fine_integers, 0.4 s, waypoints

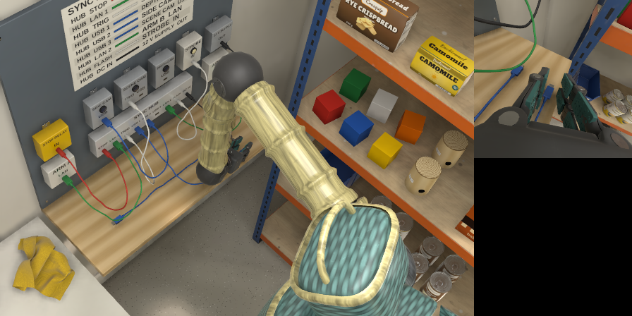R 653 -544 53, 14 -86 -49, -99 -16 0, 26. Base. Camera 41 466 1696, 30 -48 -82, -76 -65 11
65306,-54408,5319,17171,-14634,10044,2596,0,0,0

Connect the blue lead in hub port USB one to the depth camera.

65541,-54569,3777,15132,-15617,9290,2597,1,0,0
